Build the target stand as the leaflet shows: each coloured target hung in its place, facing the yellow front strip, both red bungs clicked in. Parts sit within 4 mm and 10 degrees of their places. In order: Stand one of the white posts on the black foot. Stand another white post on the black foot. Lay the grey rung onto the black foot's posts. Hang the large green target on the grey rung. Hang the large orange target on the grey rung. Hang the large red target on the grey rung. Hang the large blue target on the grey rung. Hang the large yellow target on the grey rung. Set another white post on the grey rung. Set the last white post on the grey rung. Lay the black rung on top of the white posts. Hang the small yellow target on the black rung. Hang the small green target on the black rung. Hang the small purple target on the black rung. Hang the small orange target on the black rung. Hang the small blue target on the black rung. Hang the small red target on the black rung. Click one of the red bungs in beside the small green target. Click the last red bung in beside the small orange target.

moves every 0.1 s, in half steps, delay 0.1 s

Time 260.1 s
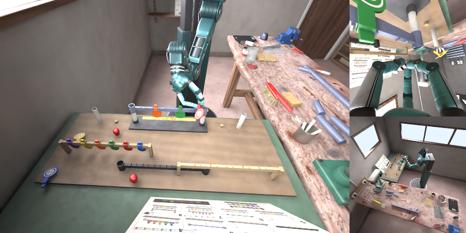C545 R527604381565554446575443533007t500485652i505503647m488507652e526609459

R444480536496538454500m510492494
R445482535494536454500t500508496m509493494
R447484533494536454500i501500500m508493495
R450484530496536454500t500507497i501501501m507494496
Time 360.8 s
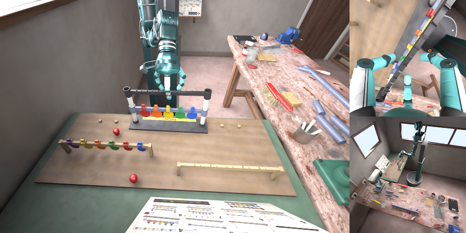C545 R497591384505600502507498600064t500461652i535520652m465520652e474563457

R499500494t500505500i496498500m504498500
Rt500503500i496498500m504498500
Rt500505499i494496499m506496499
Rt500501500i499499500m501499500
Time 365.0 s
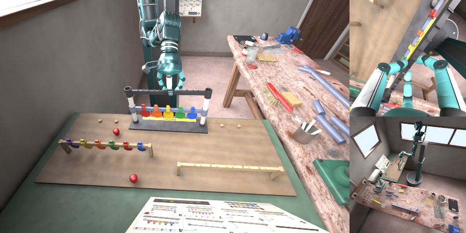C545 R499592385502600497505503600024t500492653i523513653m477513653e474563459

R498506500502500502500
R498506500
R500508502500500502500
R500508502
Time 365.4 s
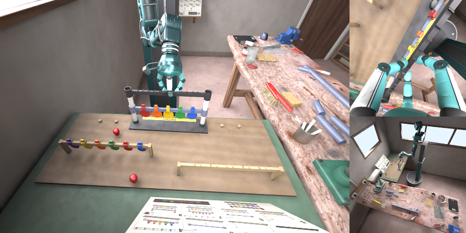C545 R498593385501600498505502600024t500492652i523513653m477513653e474563459

hold
hold
R498504500
R500502500
R500502500
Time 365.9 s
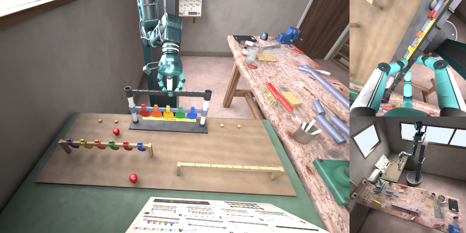C545 R498594385500600497505503600024t500492652i523513653m477513653e474563459

hold
hold
Rt500493499i506503500m494503500
Ri507504500m493504500
hold
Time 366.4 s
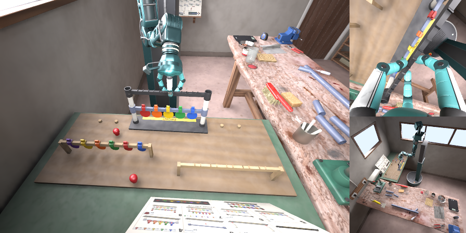C545 R498594385500600497505503600029t500489652i525514652m476514653e474563459

Rt500493498
Rt500492499i499500500m501499500
Rt500490501i498499500
Rt500487502
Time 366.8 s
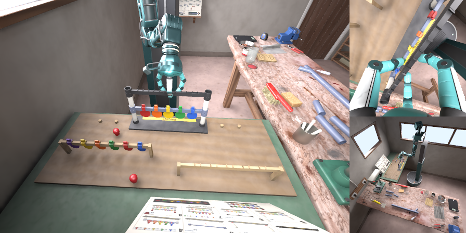C545 R498594385500600498505502600041t500480650i529517653m471516653e474563459

Rt500491502
hold
hold
R500484500t500503500i497498500m503498500
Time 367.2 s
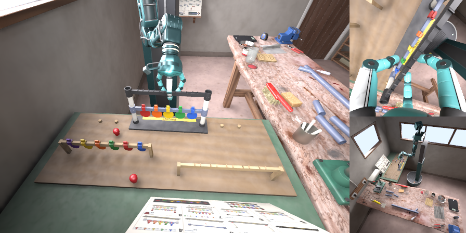C545 R498594385500600498505502600046t500469653i528516653m473516653e474563459

R498466500t500505500i495497500m505497500
R497450497500502500500t500505500
R489438493498508498500t500504500i495497500m505497500
R469428485497520495500t500504499i494497498m506497498
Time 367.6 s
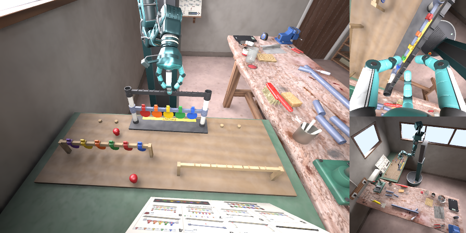C545 R498585385500600497506503600036t500474653i523513653m477513653e475562456

R444424475493532494500t500502500i498499500m502499500
R420440465490542491500
R401466457486548491500
R390496452485548493500
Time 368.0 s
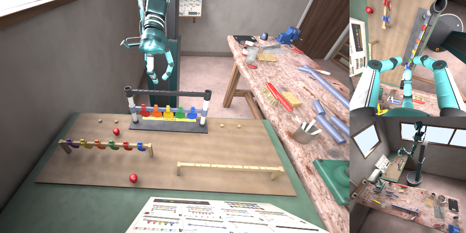C545 R484572378505599490532508594031t500477652i521512653m480512653e476561448

R390518452487542495500
R393536457487538495500
R394550459488536497500
R396560460488532497500
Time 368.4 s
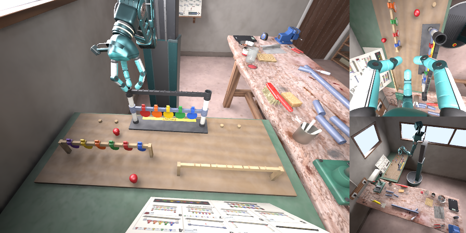C545 R460576368505598479560514579031t500477652i521512653m480512653e470561447

R400564463490530498500
R401568465490528498500
R404572463492526498500
R406574464492524498500
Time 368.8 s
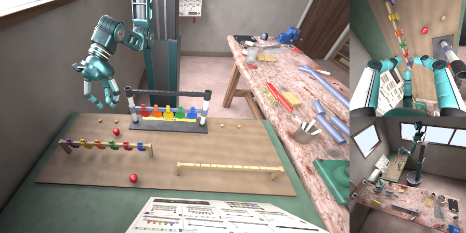C545 R438590360503596472576516563031t500477652i521512653m480512653e466561447

R412572465492524498500
R422564472494520499500
R436554477496516501500
R453540483496512501500
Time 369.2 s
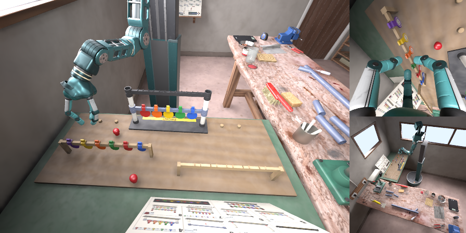C545 R420604353500595468586516549031t500477653i521512653m480512653e460559442

R468528488496508499500
R481518494
R489512495498502502500
R495508497
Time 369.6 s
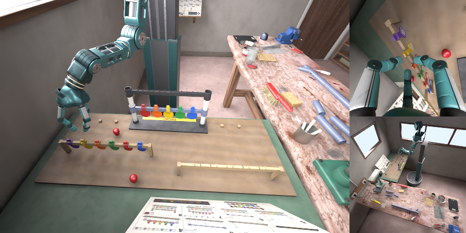C545 R413609351499594466588517544031t500477652i521512653m480512653e457557438

R498504498500502500500
hold
hold
R499522494498500500500
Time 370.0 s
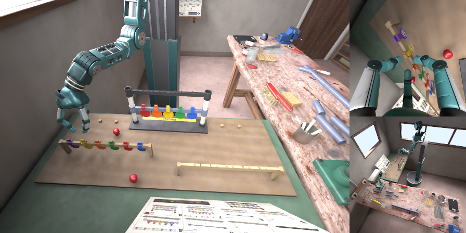C545 R413610350498594466589517543031t500477653i521512653m480512653e456557437

R496544489496502499500
R497548487
R499538487
R500528490
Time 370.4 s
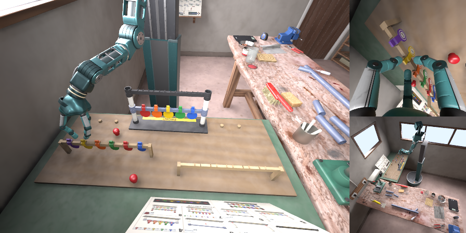C545 R412618348499593465589517542031t500477653i521512653m480512653e456556435

R500520492
hold
hold
hold
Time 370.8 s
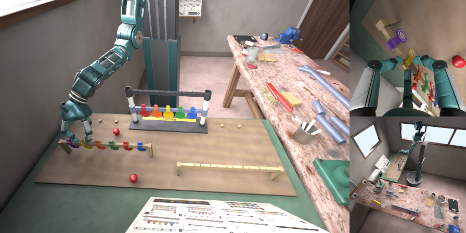C545 R412622346498593464589517542031t500477653i521512653m480512653e455555433

Rt500505500i495497500m505497500
hold
Rt500505500i495497500m505497500
Rt500505500i495497500m505497500
Rt500501499i498499499m502499499
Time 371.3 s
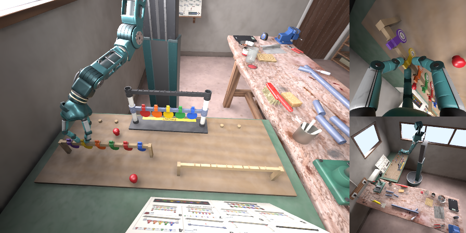C545 R412622346498593464589517542021t500482653i516510653m484509653e455555433

Rt500505498i493496497m507496497
Rt500508496i490494494m510494494
Rt500509496i490494494m511494494
R500500498506500499500i494496497
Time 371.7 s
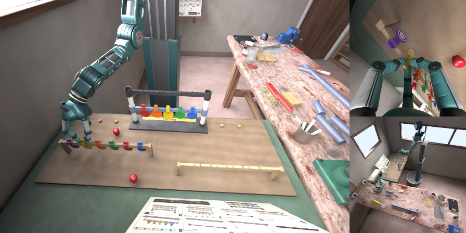C545 R412622346498593464589517542012t500485652i510506650m487508652e455555433

R499498496517500498500t500505498i501500501m507496497
R499488496519500498500t500502499i505503503m504498498
R498472498
R501454506506500501500
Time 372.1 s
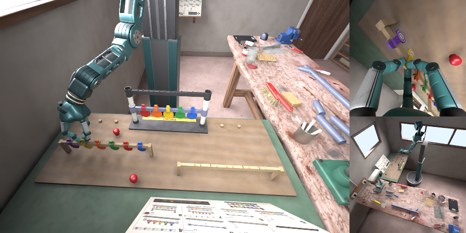C545 R412621346499596473589513543009t500485652i506503648m487508652e453552428

R502440519508502502500
R510426535514502503500t500504499
R520414556519500504500i499499500m506497498
R531408571521496505500t500506498i498499499m507496497
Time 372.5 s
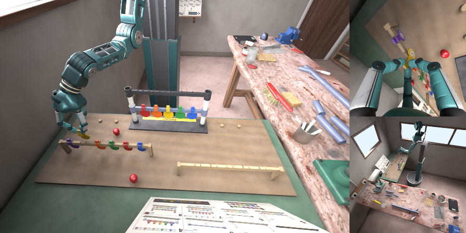C545 R412608350497598479590512543011t500484652i509505650m487508652e455554431

R542406575520496503500t500506497i497498498m508495496
R554408576516494502500t500507497i496498498m509495495
R563412576510494500500t500508496i496498498m510494494
R573418574504494501500
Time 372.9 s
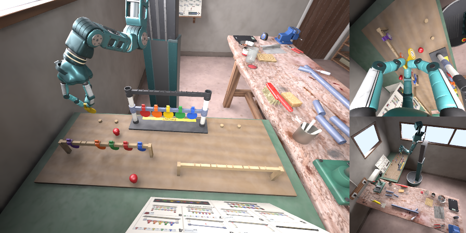C545 R421588366495600492588509547009t500485652i506504648m487507652e460557437

R584426571500494502500
R595440567496496501500m509494495
R606456565492496500500
R614480559488498497500
